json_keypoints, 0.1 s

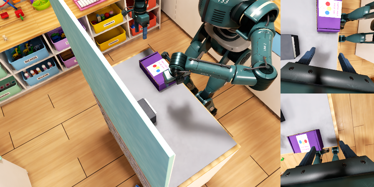R 421 -188 982, 14 17 -97, -1 -98 -17, 77. L 458 184 991, -17 -20 -96, -97 21 13, 77. Base. Camera 869 644 1859, -23 -48 -85, -85 52 -6
{"right": {"points": [403.4, -208.1, 1099.2, 421.2, -140.1, 990.6, 420.3, -235.3, 973.9]}, "left": {"points": [478.6, 208.2, 1107.1, 411.3, 194.0, 997.5, 504.9, 173.3, 985.3]}, "base": [0.0, 0.0, 0.000]}

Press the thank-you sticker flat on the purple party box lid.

{"done": true}
